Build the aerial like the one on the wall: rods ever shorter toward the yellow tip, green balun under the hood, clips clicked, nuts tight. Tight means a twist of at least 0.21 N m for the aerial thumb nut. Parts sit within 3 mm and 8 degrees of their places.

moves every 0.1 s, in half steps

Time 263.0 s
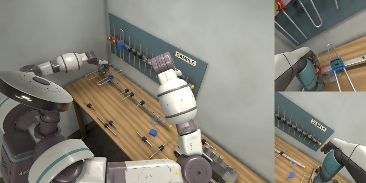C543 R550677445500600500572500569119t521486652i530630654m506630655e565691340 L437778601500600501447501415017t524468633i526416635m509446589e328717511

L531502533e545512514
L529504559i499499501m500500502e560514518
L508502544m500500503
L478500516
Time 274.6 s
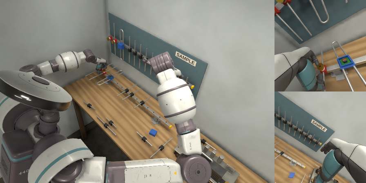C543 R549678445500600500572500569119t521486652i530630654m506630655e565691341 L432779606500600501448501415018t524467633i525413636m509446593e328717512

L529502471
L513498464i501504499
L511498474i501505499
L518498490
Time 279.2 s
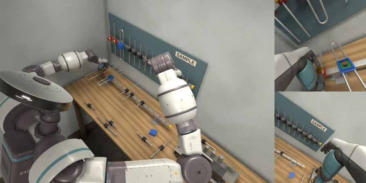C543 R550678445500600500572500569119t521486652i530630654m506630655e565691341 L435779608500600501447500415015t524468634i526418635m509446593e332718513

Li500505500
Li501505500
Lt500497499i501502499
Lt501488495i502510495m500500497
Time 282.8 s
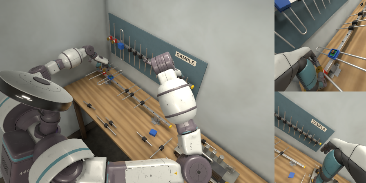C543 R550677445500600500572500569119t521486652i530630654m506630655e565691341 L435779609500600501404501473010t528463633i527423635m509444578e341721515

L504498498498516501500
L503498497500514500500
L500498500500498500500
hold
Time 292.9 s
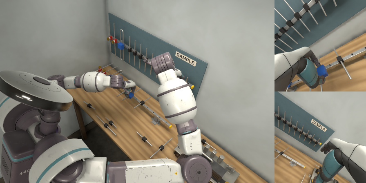C543 R550677445500600500572500569119t521486652i530630654m506630655e565691340 L495768527500599512439510422018t521468653i522415654m509445580e365736513

L425494601503506501500e409460506
L428494602504506500500e414458502
L426494603504504498500e419458499
L425494601504504498500e427460496
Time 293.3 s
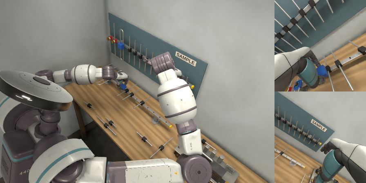C543 R550677445500600500572500569119t521486652i530630654m506630655e565691341 L482767546500599515436511424018t521468653i522415654m509445580e347727514

L425494601504504500500e432460494
L428492602504504500500e439460493
L429496599502504499500e448464494
L430496597502504499500
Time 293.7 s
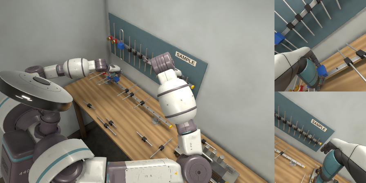C543 R550678445500600500572500569119t521486652i530630654m506630655e565691341 L464766571501599517433513427018t521468653i522415654m509445580e334719513

L438496589502504499500
L447504574502502499500
L464518550502502499500
L479528528
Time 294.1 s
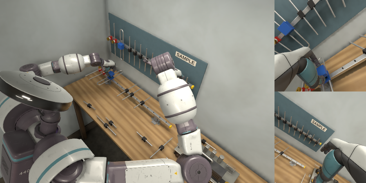C543 R550677445500600500572500569119t521486652i530630654m506630655e565691341 L453766586501598518432514428018t521468653i522415654m509445580e328716512

L491524510
hold
hold
hold
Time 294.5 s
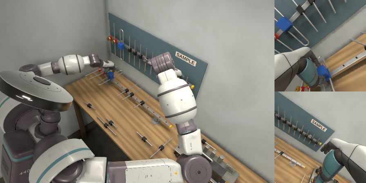C543 R550678445500600500572500569119t521486652i530630654m506630655e565691341 L452769588502598518432514429018t521468653i522415654m509445580e328716511

hold
hold
L500504500
L500508500501502502500
L499510498
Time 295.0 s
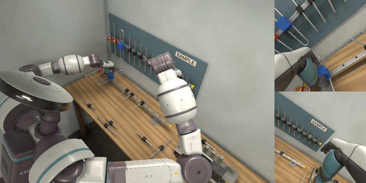C543 R550678445500600500572500569119t521486652i530630654m506630655e565691341 L452770588501598518431514429018t521468653i522415654m509445580e328717511

L499510498500502500500
L501508502
L500506506496500500500
L500504511492500501500
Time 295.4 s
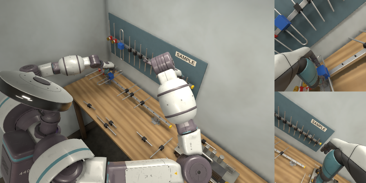C543 R550678445500600500572500569119t521486652i530630654m506630655e565691341 L452772588501599517431513429018t521468653i522415654m509445580e328717511

L499506513485500500500
L500508511480500500500
L500508506482500499500
L501508502489500500500
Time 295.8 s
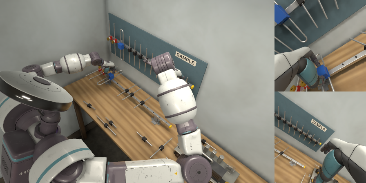C543 R550677445500600500572500569119t521486652i530630654m506630655e565691341 L452773590501600505430505428018t521468653i522415654m509445580e332718513

L500510500
L500510500498500501500
L499512498
L500518500
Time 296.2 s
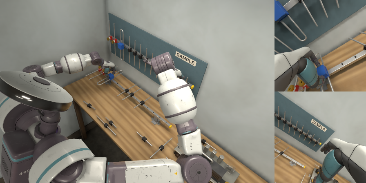C543 R550677445500600500572500569119t521486652i530630654m506630655e565691341 L452774590501600503430503428018t521468653i522414654m509445580e333719513

L500522500
L498526501
L498530501
L498536501e500502500
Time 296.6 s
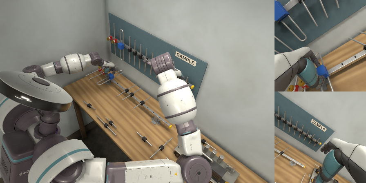C543 R550677444500600500572500569119t521486652i530630654m506630655e565691341 L452775589502600503431504428018t521468653i522414654m509445580e333719513

L498540501
L500542500
L501548502
R502504510 L502506506498500501500
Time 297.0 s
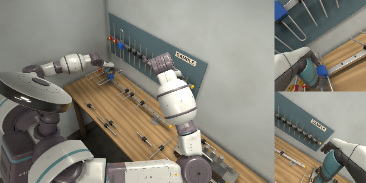C543 R549677444500600500572500569119t521486652i530630654m506630655e565691341 L452775589502600504431504428018t521468653i523415654m509445580e332718513

L500506504
hold
L500508500i507538485m500499499
hold
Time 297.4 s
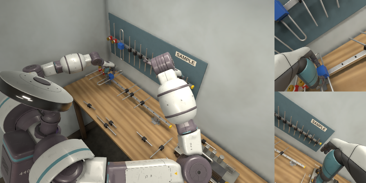C543 R550678445500600500572500569119t521486652i530630654m506630655e565691341 L452775590502600503431503428018t521469653i523415654m509444579e332718513

hold
L499506498t503470491i505528491
L499504498t501491498i501508498
Lt500501500i499500500
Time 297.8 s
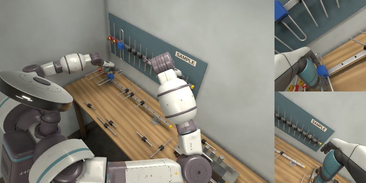C543 R550678445500600500572500569119t521486652i530630654m506630655e565691341 L452775590502600503431504428020t521469653i523414654m509444579e332718513

Li499500500
L500500500t500501500i500501500
L500492500i500500499
L499466498t500503500i500498500
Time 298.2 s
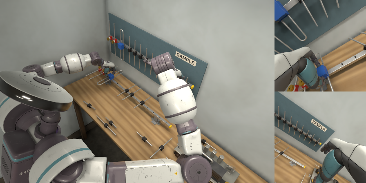C543 R550678445500600500572500569119t521486652i530630654m506630655e565691341 L452774589502600503431503428023t521471653i522412654m509444579e332718513

L493446488t500508500i499493500m500501505
L475462452501498502500i499493500m500502509
L455496415t501504500i500496500m500502509
R499500498 L445518395500496500500t501500500i500501500m500500507
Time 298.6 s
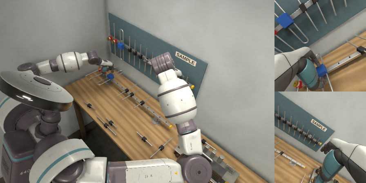C543 R550678445500600500572500569119t521486652i530630654m506630655e565691341 L447768580501600504431503427032t521478653i521405654m509446587e323713511

L441524390499494498500m499500505
L442530388
L443530390498496501500m500500502
L443530390498494501500
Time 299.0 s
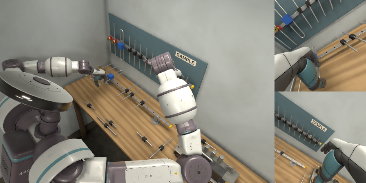C543 R550678445500600500572500569119t521486652i530630654m506630655e565691341 L434773557502600504434504425030t521477653i522407654m508446592e306701503

L442530388497494499500m500500501
L442530388497494499500
L443530391
L449530404500496500500
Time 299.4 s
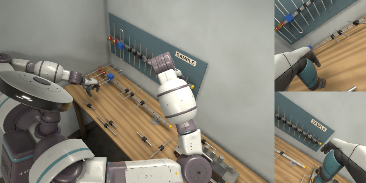C543 R550678445500600500572500569119t521486652i530630654m506630655e565691341 L422779534502600504437505422030t522477653i522407654m508446592e296686497

L458530420
L472534444498498501500
L482536468
L492526486
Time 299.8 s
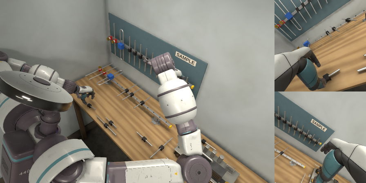C543 R550678445500600500572500569119t521486652i530630654m506630655e565691341 L416786521502600505439505421030t522477653i522407654m508446593e294681495

hold
L500502500
hold
L500502500t500499500i500501500
L500510500t500496500i501504500
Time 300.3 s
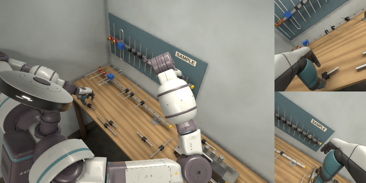C543 R550678445500600500572500569119t521486652i530630654m506630655e565691341 L415787520502600504439505421030t522477653i522407654m508446593e294681495

L500522500
L500528500t500496500i500504500
L500528500500498500500t500497500i500504500
L500528500t500497500i500504500
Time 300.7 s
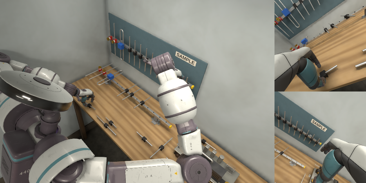C543 R550678445500600500572500569119t521486652i530630654m506630655e565691341 L415793520502600504439504421023t522472653i522412654m508446593e295685496

L500528500t499497500i500504500
L500518500t499497500i500504500
Lt500496500i500504500
Lt500496500i500504500
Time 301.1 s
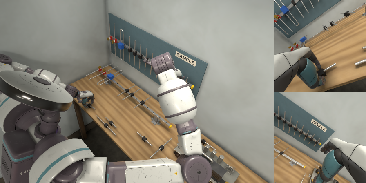C543 R550678445500600500572500569119t521486652i530630654m506630655e565691341 L415796520502600504439504421017t521469653i523417655m508446593e296687496

L500500500t500496500i500504500
Lt500496500i500504500
Lt500496500i500504500
Lt500496500i500504500
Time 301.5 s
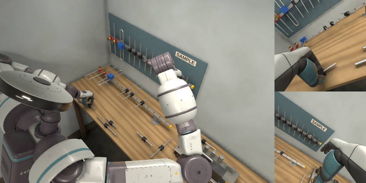C543 R550678445500600500572500569119t521486652i530630654m506630655e565691341 L415796520502600504439504421011t521465653i523421655m508446593e296687496

L500498500t500501500i500501500
L502480499t501487496i502514496m500500498
L507462495500504500500t503471490i505528489m500500496
L533454482500512500500t505460483i507537482
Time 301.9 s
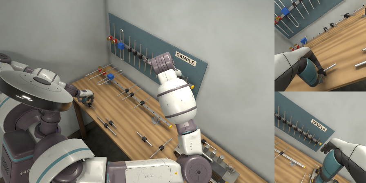C543 R550678445500600500572500569119t521486652i530630654m506630655e565691341 L416793520502600504438504421007t521462653i524424654m508446591e295685496

L565460464501518502500t505462484m500500496
L589470449501526502500t506461484i507537482m500500496
L600478445501532502500m500500496e547584528
L606478442503536501500m500500496e559586532
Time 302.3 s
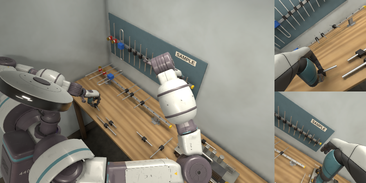C543 R550678445500600500572500569119t521486652i530630654m506630655e565691341 L430786512502600504427504431006t519461652i525424654m508446586e301697500

L606478442503538501500e566584533
L602480442503540501500t508462483m500500496e575582529
L603478446504540500500e580576529
L603478450504542500500m500499497e588568528
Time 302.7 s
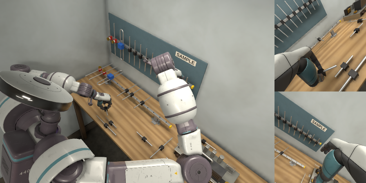C543 R550678445500600500572500569119t521486652i530630654m506630655e565691341 L455781498502600507409505458006t519461652i524424654m509446581e317715507

L604482454503542501500e594560528
L607482461504544500500
L608482468504544500500
L609484476504544500500t509462484m500499499
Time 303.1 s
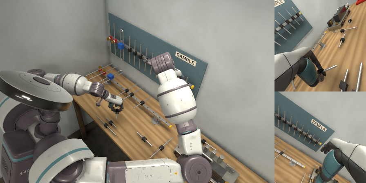C543 R550678445500600500572500569119t521486652i530630654m506630655e565691341 L475777490503600509401505485006t519461652i524424654m509445579e338727512

L611484479504544498500
L611484486504544498500
L613484489504544498500e613506515
L614484491503542497500e616500512
